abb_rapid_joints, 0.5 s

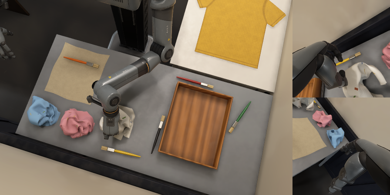R joints -19 39 28 132 64 -85 -17, 407 -409 201, 0 0 -100, 91 42 0, 96, tips 17 -13 122, 29 106 123, 6 107 125, -18 107 121. L joints 25 18 -25 97 1 -85 47, 632 170 150, 0 0 -100, -97 -26 0, 13, tips 17 -26 107, 26 -66 109, 6 -44 74, -13 -40 66. Torso joints 720. Base. Camera 647 347 1165, -19 -6 -98, -30 95 0
T_ROB_R: MoveAbsJ [-18.7,38.6,27.9,132.2,63.8,-85.1,-17.2], vmax, fine, tool0;
T_ROB_R: g_MoveTo 96.0;
T_ROB_R: Set_thumb [16.9,-12.7,121.9];
T_ROB_R: Set_index [29.1,106.0,123.5];
T_ROB_R: Set_middle [5.6,107.0,124.6];
T_ROB_R: Set_ring [-18.0,106.8,121.1];
T_ROB_L: MoveAbsJ [25.4,18.5,-25.3,97.3,1.0,-85.2,47.1], vmax, fine, tool0;
T_ROB_L: g_MoveTo 12.9;
T_ROB_L: Set_thumb [17.1,-25.6,107.5];
T_ROB_L: Set_index [25.7,-66.2,109.3];
T_ROB_L: Set_middle [5.6,-43.8,74.5];
T_ROB_L: Set_ring [-13.1,-40.2,66.4];
Set_torso [719.9];
Set_base [0.0,0.0,0.0];

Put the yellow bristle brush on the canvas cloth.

T_ROB_R: MoveAbsJ [-18.7,38.6,27.8,132.1,63.8,-85.1,-17.2], vmax, fine, tool0;
T_ROB_L: MoveAbsJ [36.7,19.3,-22.8,72.6,6.1,-71.4,44.3], vmax, fine, tool0;
T_ROB_L: Set_thumb [17.1,-25.2,107.3];
T_ROB_L: Set_index [26.0,-66.3,109.2];
T_ROB_L: Set_middle [5.6,-43.8,74.6];
T_ROB_L: Set_ring [-13.3,-40.2,65.9];
